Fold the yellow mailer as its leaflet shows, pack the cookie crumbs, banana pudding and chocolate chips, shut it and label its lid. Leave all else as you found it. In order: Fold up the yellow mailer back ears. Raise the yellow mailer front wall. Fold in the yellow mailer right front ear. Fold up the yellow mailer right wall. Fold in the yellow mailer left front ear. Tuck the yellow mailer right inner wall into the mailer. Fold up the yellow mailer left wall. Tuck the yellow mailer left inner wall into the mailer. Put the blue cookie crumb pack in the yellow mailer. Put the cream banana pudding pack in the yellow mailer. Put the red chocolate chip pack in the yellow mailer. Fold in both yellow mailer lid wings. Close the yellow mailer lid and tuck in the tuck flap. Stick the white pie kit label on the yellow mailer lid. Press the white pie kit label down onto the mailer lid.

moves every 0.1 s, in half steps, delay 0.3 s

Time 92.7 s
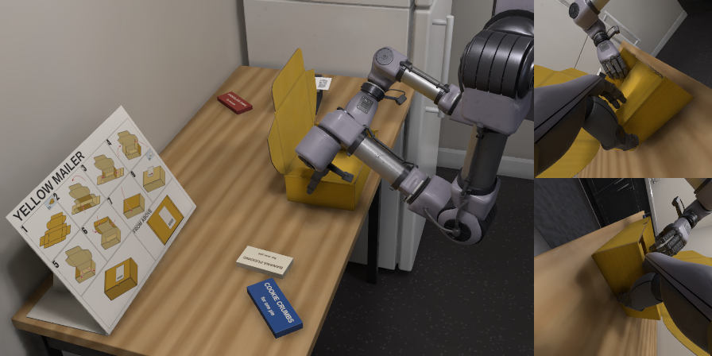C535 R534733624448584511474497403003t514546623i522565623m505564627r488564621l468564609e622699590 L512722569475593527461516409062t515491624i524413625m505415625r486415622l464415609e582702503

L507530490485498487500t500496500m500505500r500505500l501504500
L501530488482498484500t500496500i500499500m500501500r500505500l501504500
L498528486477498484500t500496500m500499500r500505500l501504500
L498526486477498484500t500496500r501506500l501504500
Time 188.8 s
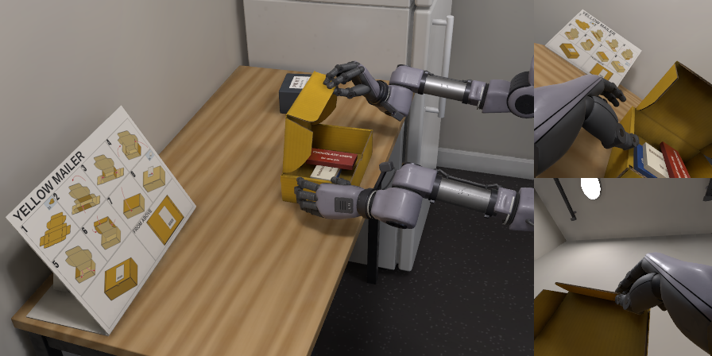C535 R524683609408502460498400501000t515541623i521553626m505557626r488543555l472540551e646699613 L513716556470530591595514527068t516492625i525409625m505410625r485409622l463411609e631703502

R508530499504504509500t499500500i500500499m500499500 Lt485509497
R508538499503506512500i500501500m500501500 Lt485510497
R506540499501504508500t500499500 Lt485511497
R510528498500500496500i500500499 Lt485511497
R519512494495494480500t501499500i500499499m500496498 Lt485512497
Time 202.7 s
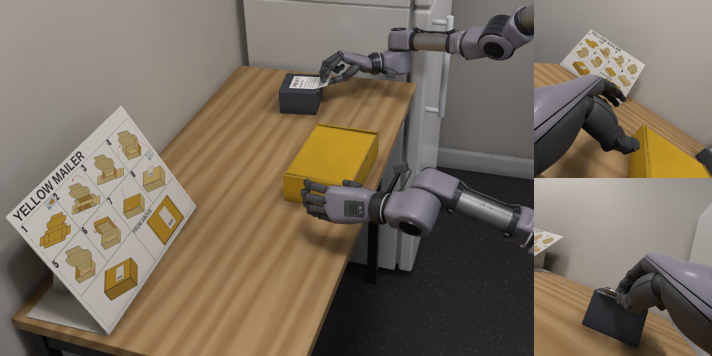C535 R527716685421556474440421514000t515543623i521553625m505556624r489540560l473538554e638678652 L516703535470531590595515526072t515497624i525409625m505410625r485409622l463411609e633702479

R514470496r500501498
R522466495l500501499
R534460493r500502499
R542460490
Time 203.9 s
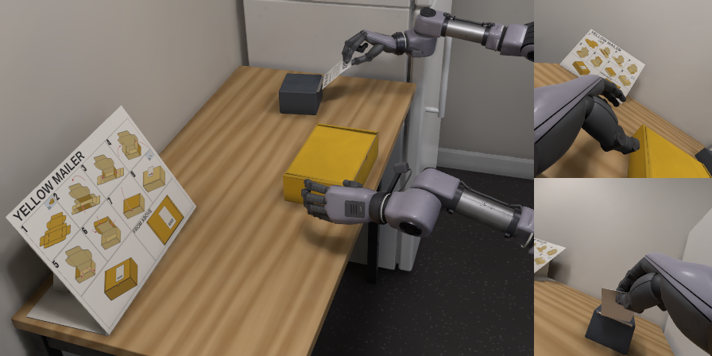C535 R544701682421556475440421514000t515542623i521553625m505556624r488543555l472540551e667683655 L516703535470531590595515526072t515497624i525409625m505410625r485409622l463411609e633702479

R499496463500502500500
R497490425500506500500
R497488411500508500500
R498486422500506500500
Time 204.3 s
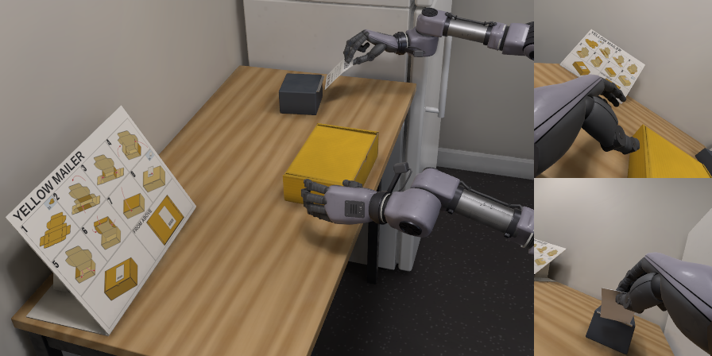C535 R544700681421556475440421514000t515542623i521553625m505556624r488543555l472540551e668684654 L516703535470531590595515526072t515497624i525409625m505410625r485409622l463411609e633702479

R497484429501506502500
R496486427501506502500
R497488420500508500500
R497486411500508500500
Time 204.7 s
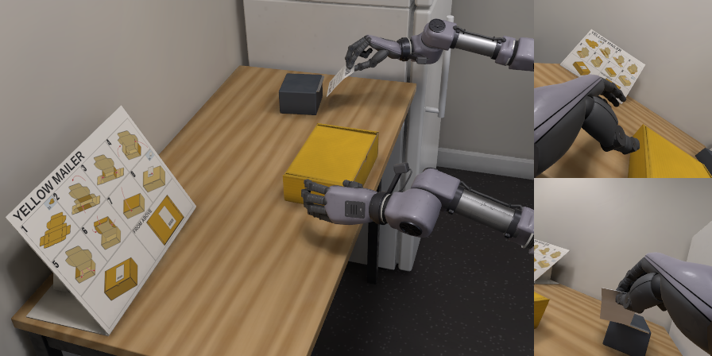C535 R543697663420556479441421517000t515542623i521553625m505556624r488543555l472540551e672693640 L516703535470531590595515526072t515497624i525409625m505410625r485409622l463411609e633702479

R497484405500508500500
R496484408500508500500
R498490442500506500500
R500496480
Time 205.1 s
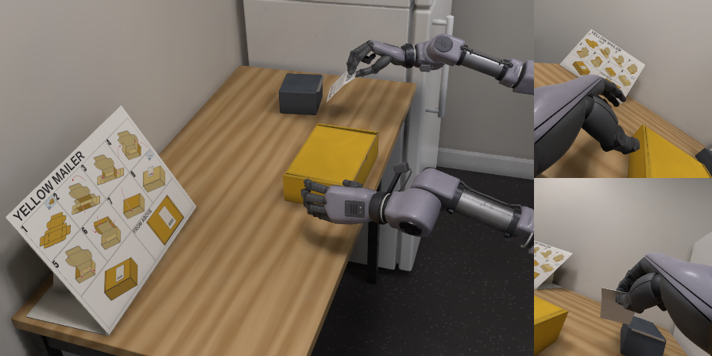C535 R543694645419556483442421520000t515542623i521553625m505556624r488543555l472540551e669702617 L516703535470531590595515526072t515497624i525409625m505410625r485409622l463411609e633702479

R501500502
hold
hold
hold
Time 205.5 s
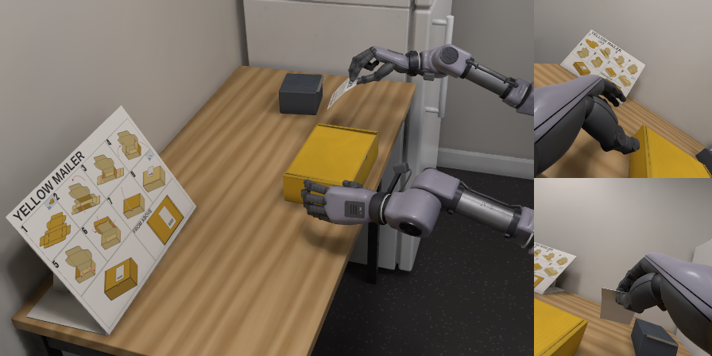C535 R543693638418556485442421522000t515542623i521553625m505556624r488543555l472540551e667703606 L516703535470531590595515526072t515497624i525409625m505410625r485409622l463411609e633702479

B500504500
B500514500
B500529500
Rt502505498i499493498m500499500 B500543500
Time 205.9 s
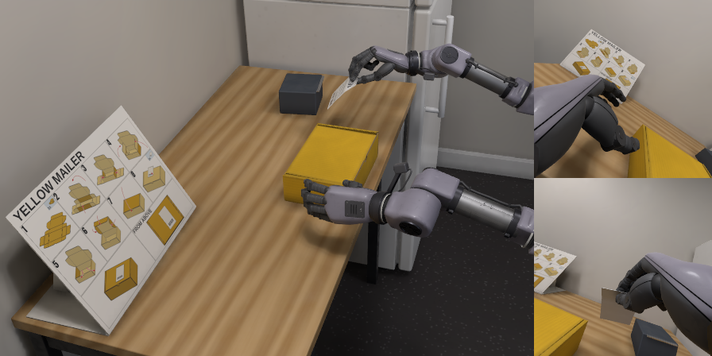C535 R542693637418556485442421522000t515542623i521553625m505556624r488543555l472540551e667703606 L516703535470531590595515526072t515497624i525409625m505410625r485409622l463411609e633702478

B500553500
B501560500
B501562500
B501557500
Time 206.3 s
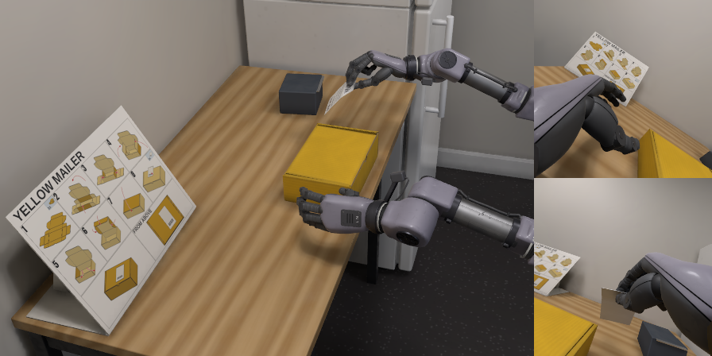C535 R537693622418556485442421521000t515542623i521552625m505556624r488543555l472540551e661703591 L511703520470531590595515526072t515497624i525409625m505410625r485409622l463411609e627702464

B500549500
B500537500
B500521500
hold
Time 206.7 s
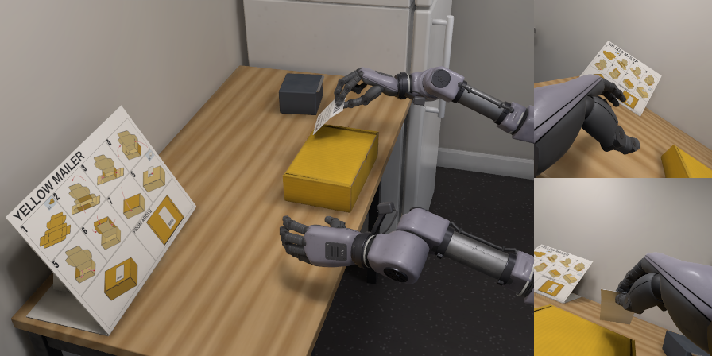C535 R529693602418556485442421522000t515542623i521552625m505556624r488543555l472540551e653703568 L503703499470531590595515526072t515497624i525409625m505410625r485409622l463411609e619702441

hold
hold
hold
hold
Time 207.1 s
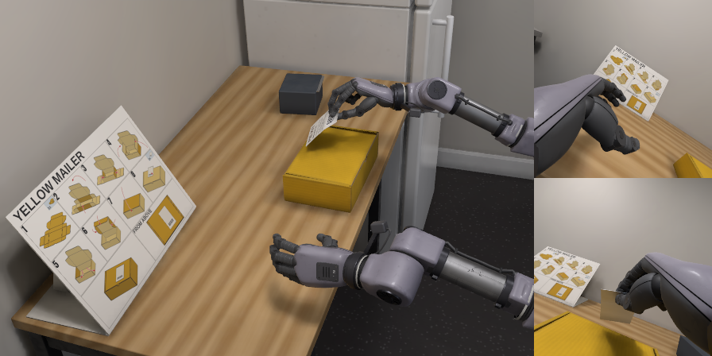C535 R526693595418556485442421522000t515542623i521552625m505556624r488543555l472540551e651703563 L500703492470531590595515526072t515497624i525409625m505410625r485409622l463411609e617702436

hold
R503518503
R504536505
R508542503
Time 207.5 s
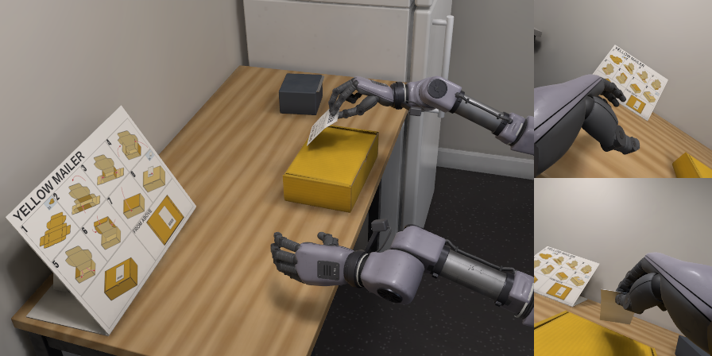C535 R526693595418556485442421522000t515542623i521552625m505556624r488543555l472540551e651703563 L500703493470531590595515526072t515497624i525409625m505410625r485409622l463411609e617702436

R509538500499500498500
R514534496498500496500
R518532492499500494500
R522530490499500492500
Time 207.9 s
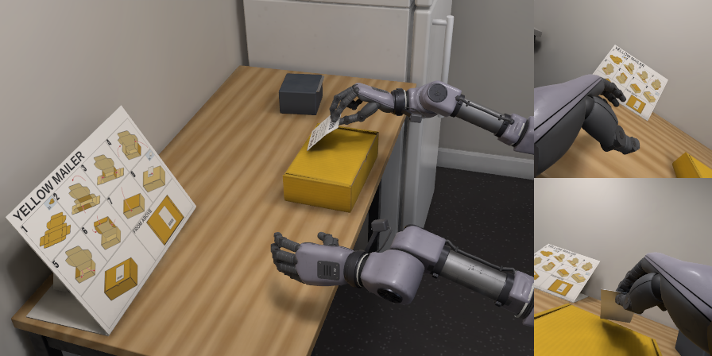C535 R527700595418556485442421522000t515542623i521552625m505556624r488543555l472540551e654703565 L500703493470531590595515526072t515497624i525409625m505410625r485409622l463411609e617702436

R523528492498500495500
R521532493498500496500
R517534494498498496500
R513534494497498493500
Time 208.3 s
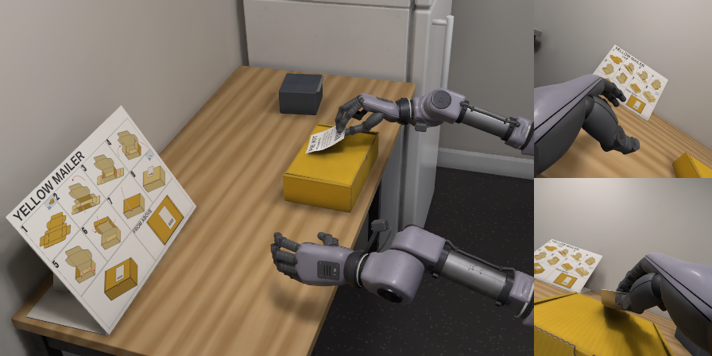C535 R532707593421559484439424523000t515541623i521552625m505556624r488543555l472540551e658703563 L500703492470531590595515526072t515497624i525409625m505410625r485409622l463411609e617702436

R510530498495500489500
R505520498
R504508498500500496500
hold
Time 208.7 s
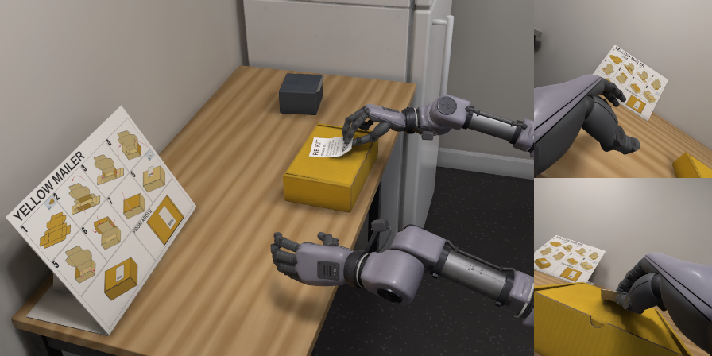C535 R535714592424563483435428524000t515542623i521552625m505556624r488543555l472540551e661703562 L500703492470531590595515526072t515497624i525409625m505410625r485409622l463411609e617702436

hold
R494498501493500485500t501505499i500495498
R490496502489500470500t500502500i500498500m500499500
R486494504486500465500t500500499i500501500m500501500
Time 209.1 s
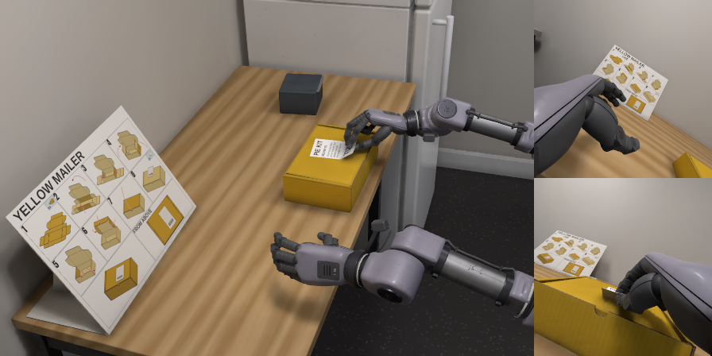C535 R536715592425564483434429524000t515541623i521552625m505556624r488543555l472540551e661703562 L500703492470531590595515526072t515497624i525409625m505410625r485409622l463411609e617702436

R487496506488500464500t500499500
R487498506488500464500i500501500m500501500
R486498504488500464500t500499500i500502500m500502500
R485498505488500464500t500497500i500503500m500504500
